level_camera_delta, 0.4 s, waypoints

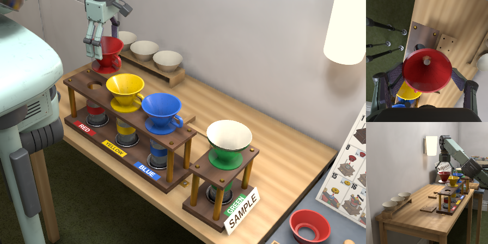R -185 620 1103, 0 100 1, 39 -1 92, 101. Base. Camera 906, 4 62 78, 100 -6 0

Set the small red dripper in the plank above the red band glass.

R463530487499483500495 B500500500
